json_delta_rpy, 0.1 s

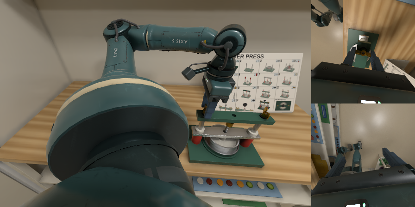R 307 -281 263, 0 0 -100, 0 -100 0, 110. L 311 335 196, 0 1 -100, 42 91 0, 43. Base. Head 72 39. Camera 56 81 484, 23 74 -64, 95 -30 0

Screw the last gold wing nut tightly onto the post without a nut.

{"left": {"position": {"x": 0.2, "y": 0.5, "z": -0.1}, "rotation": {"roll": 0.0, "pitch": -0.1, "yaw": -0.2}, "grip": 0.53}}
